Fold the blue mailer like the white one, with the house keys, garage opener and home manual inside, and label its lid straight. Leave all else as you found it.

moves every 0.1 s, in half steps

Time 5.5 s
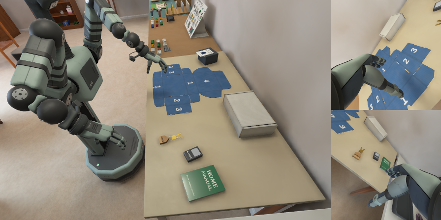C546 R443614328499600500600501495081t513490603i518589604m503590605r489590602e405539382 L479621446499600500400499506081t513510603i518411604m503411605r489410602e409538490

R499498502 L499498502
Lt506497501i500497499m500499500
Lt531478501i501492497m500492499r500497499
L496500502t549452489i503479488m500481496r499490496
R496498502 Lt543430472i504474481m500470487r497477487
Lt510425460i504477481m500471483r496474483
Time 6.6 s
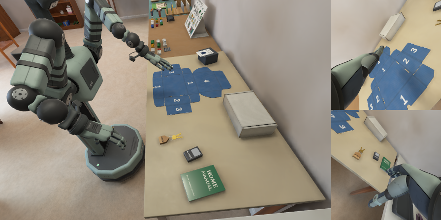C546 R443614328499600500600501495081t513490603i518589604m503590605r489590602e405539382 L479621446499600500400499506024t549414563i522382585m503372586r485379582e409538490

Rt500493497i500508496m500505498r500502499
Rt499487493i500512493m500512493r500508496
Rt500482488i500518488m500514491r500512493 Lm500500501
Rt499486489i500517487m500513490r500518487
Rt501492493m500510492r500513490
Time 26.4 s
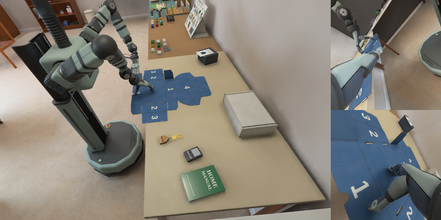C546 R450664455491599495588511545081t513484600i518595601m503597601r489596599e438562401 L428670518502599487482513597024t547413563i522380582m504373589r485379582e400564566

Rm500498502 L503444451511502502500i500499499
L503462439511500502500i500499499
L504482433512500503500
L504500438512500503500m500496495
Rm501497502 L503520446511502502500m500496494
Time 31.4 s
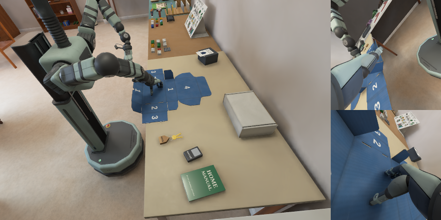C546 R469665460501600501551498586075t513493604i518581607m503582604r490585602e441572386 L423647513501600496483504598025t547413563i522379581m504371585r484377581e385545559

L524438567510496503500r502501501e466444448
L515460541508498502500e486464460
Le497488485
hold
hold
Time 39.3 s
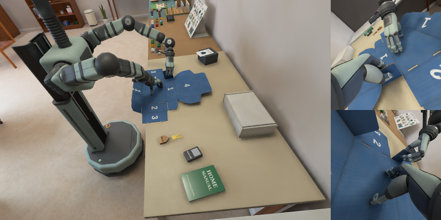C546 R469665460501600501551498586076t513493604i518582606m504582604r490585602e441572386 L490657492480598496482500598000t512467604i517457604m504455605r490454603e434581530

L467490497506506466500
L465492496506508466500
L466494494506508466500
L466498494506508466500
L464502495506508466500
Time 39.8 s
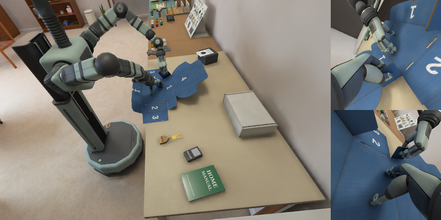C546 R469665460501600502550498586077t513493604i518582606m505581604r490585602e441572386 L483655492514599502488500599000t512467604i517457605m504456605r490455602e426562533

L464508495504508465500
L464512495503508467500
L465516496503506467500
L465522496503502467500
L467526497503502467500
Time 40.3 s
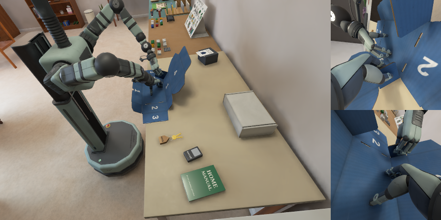C546 R469665460501600502550498586077t512493604i518582606m505582604r490585602e441572386 L476657491546589503492501600000t511466604i517456605m504456604r490456602e422556535

L471528497504502470500t506479491m500505498
L478530499502500476500
L485530498502500485500
L493524500501500494500
hold
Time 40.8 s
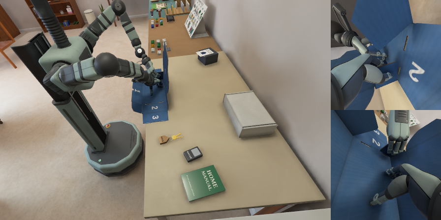C546 R469665460501600501550498586077t512493604i518583606m505582604r490585602e441572386 L473660491561579504492501600000t512466604i517456605m503456605r490456602e423560538

hold
L494512503501498503500
L489512503501494503500
L490512501
hold
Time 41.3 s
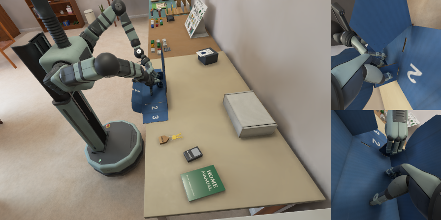C546 R469665460501600502550498586077t513493604i518583606m505582604r490585602e441572386 L472661491561579506489501599000t512466604i517456605m503456605r490456602e423560539

Lt507480491m500506497
hold
R498520492 Lt508476488i499514494m501507496r500503498
R496506491t500501500i500503499m499504501r500501500 Lt508470482i499518491m501509495r500504498
R495490493t500498500i500505499m499506501r500503500 Lt508469482
R494474494t500495498i500506498m499506500r500504500 Lt508468481m500510495
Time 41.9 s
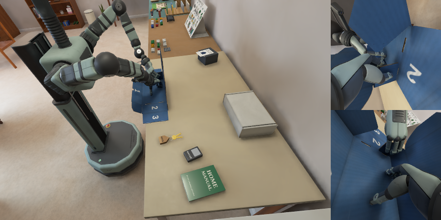C546 R469664459500600500551500586078t513494605i518584606m504586605r490586603e440570386 L472661491561579506489501599000t512466604i518456605m503456604r489456601e422560539

R488460497500498500500t500496499r500504500 Li497519490
R464460495503486499500 L495506504502500501500i498519490m502509495
R441464491505472499500e481488457
R429466487506466497500
R429466487508464498500
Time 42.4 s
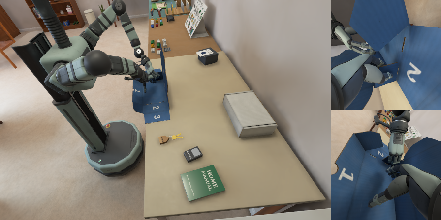C546 R458654457501600504535496594081t513490603i518589604m504589605r489590602e435565377 L472661491561579506489500599000t512466604i518456605m502456604r489456601e422560539

R430468489507464500500 L496508500
R431470492505464499500
R429478496507466495500
R426492501508468493500
R422514510510468490500
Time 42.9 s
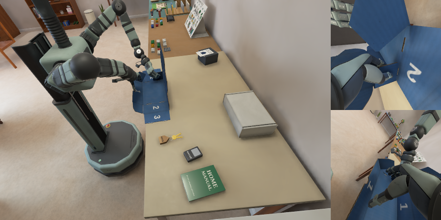C546 R438648456503599512502488599081t513490603i518589604m504589605r489590602e429562369 L471661491561579506489500599000t512466604i518456605m502456604r489456601e422560539

R423534518513470485500
R433548519514476480500
R449556517512482479500
R478560510508488479500e528574507
R507554504504496481500e519566499
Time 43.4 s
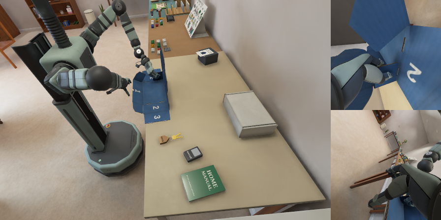C546 R424661460516596524479479596081t513490603i518589604m504589605r490590602e437577370 L471661491561579506489500599000t512466604i518456605m502456604r489456601e422560539

R527524502503500488500
R533492503
R535476504
R537476503r498499500
R541480505
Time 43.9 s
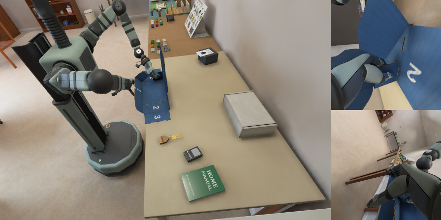C546 R432660461522594526477479595081t513490603i518589604m504589605r491591602e436577369 L471661491561579506489500599000t512466604i518456605m502456604r489456601e423560539

R541486505r497498500
R537492503 Li498520489
R533496503
R529498503r496499501
R526498503
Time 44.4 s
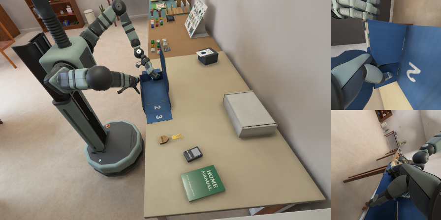C546 R441658462521594526477479595081t513490603i518589604m504589605r491590602e436575370 L472661491561579507489500599000t512466604i518456605m502456604r489457601e423560539

R520498502
Rr495499500 L496506500
hold
Rr494499500
hold
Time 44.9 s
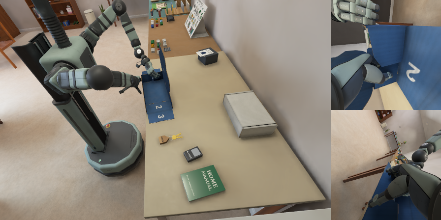C546 R443658462521594526476479595081t513490603i518589604m504589605r491589602e436575371 L472661491561579507489500599000t513466604i518456605m502457604r489457601e423560539

Rr493500501 L492508498502502489500
L490510497503502479500
L490510497505500475500
L490512497506500473500
Rr493501500 L490512497504502472500
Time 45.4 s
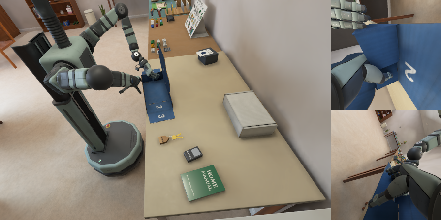C546 R443658462521594526476479595081t513490603i518589604m504589605r490588603e436575371 L472662491575565510489498599000t512466604i518456605m502457604r489457601e425567542

L490512497505502475500
Rr493502499 L491514499505502484500
R505498496497504501500 Lt504467480
R497490466492504507500 L490518501503502495500
R488478433487504511500
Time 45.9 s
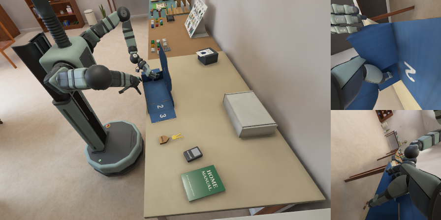C546 R442658459520595524477481595081t513490603i518589604m504589605r486592602e435573369 L472661491580558511488498599000t513466604i518456605m502457604r489458601e425571544

R488480412486506513500e449474436 L483516497
R493488408488508514500r503499500 L477516496
R501496410490508513500r505499500 L479516497
R510500411494508510500 L479514500
R514502411494508510500 L479514500
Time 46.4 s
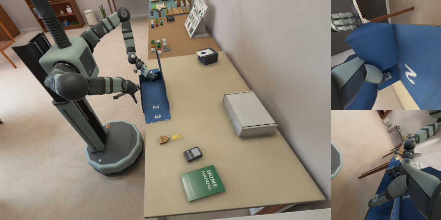C546 R442655434510599514485488598081t513490603i518589604m504589605r488590602e420569352 L468661490581558511488498599000t512466604i518456605m502457604r489458601e425572545

R512502412492508509500r502500501 L476516498
R512502412492508509500r501499501 L474516497
R514502411493508508500 L474516497
R515502410493510508500e457512470
R516500417492510509500e464512474
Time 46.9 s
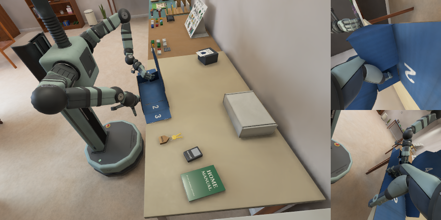C546 R445656410502600508493492599081t513490603i518589604m504589605r491590602e406572341 L464661490581557512487498599000t512466604i517456605m502457604r490458600e425575546

R508500449r498499500e483506490
hold
Rr498499500
R502498501 L493516500
hold
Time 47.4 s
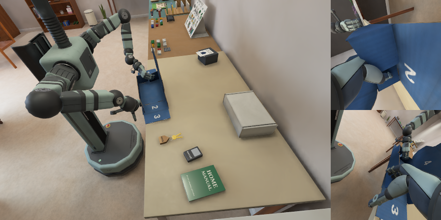C546 R446656403500600506495494600081t513490603i518589604m504589605r490589602e404572339 L464661490581557512487498599000t512466604i517456605m502457604r490458601e425575546

Rr499501500
R502500501
R510510494500498500500
R521518491500494500500
R536512502r499500500
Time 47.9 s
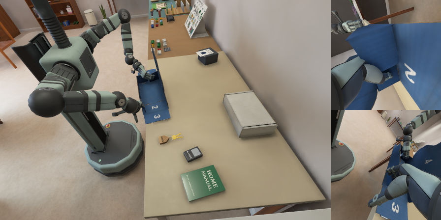C546 R448658402500600506493494600081t513490603i518589604m504589605r489590602e406572340 L464661490582557512487498599000t512466604i517456605m502457604r490458601e425575546

R547504515
R545500531
R538498543
R525498552
R514498556500500500500r499501500
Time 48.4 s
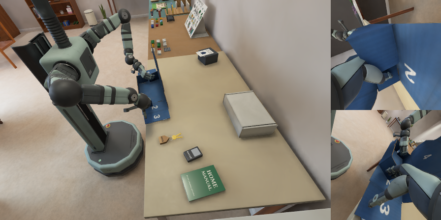C546 R459659410499600505492494600081t513490603i518589604m504589605r489590602e418571349 L464661490581557512487498599000t512466604i517456605m502457604r490458601e425575546

R501498558500500504500r500501500
R490496557499500509500m499502500r501500500
R478498550499500509500m499503500
R470498540500500507500
R467498529499500506500i500502499
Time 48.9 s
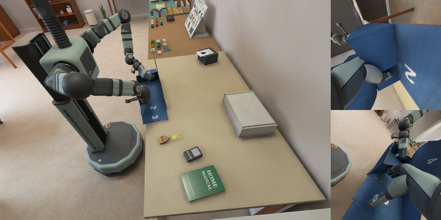C546 R456659424493600505493494600081t513490603i517587605m503590605r489590602e424570356 L464661489582557511488498599000t512465604i517456605m502457604r489457601e425575546

R471496518i500503499m500499500
R495482501501500494500
R520462486501502487500e477490480
R524438475500504488500
R521424468500506493500i501500500
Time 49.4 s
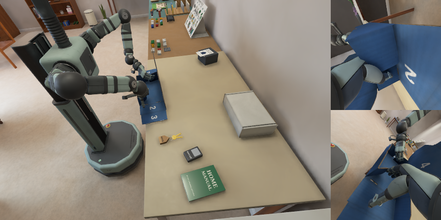C546 R456651423498600505494495600081t513490603i517590604m503589605r489590602e419567352 L464661489582557511488498599000t512465604i517456605m502457604r489457601e425575546

R534444450498506496500
R551474432496508500500i500499500
R560494424496508500500
R563502423496506500500
R566510430496506500500
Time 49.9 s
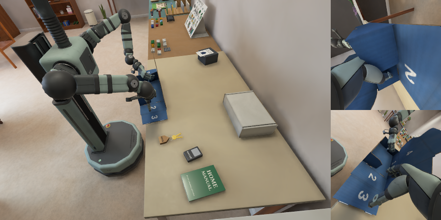C546 R470643405500600502500498600081t513490603i518589604m503589605r489590602e416565350 L464661489582557511488498599000t512465604i517456605m502457604r489457601e425575546

R572520440
R577536463500502500500
R575548486503502499500
R547534499
R513510501501500498500
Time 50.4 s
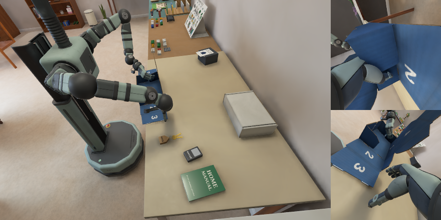C546 R489653396500600503503497600081t513490603i518589604m503589605r489590602e427573358 L464661489581557511488498599000t512465604i517456605m502457604r489457601e425575546

hold
R496498502
R501502505
R516522516502500501500
R527538529504500500500
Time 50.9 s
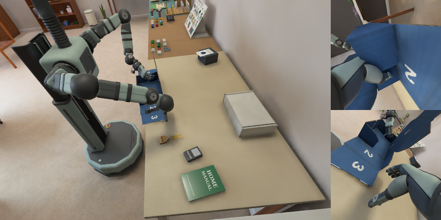C546 R490654397500600504503496600081t513490603i518589604m503589605r489590602e429575359 L464661489582557511488498599000t512465604i517456605m502457604r489457601e425575546

R513530545503498499500
R491512555500496500500
R469502545500494500500
R457500526501492498500
R451500513e483492478
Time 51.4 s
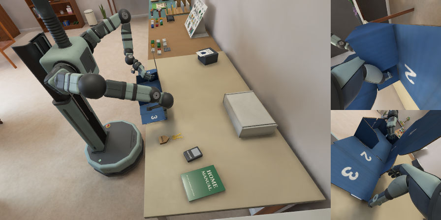C546 R487659408500600505498495600081t513490603i517589604m503589605r489590602e431576361 L464661489582557511488498599000t512465604i517455605m502457604r489457601e425575546

R447498511500496500500e478492474
R446498517
R451498529i501501500
R459500539
R466500547499500497500
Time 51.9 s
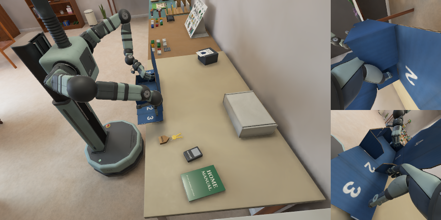C546 R474659413500600505497495600081t513490603i517587605m503589605r489590602e426574356 L463661489582557510489498599000t512465604i517456605m502456604r489457601e425575546

R476500553500500488500i502503499
R485498558501498482500i501501500
R498498559501498482500m502507499
R509500556500498484500i499500500m502509498
R517500547501498487500r500507498
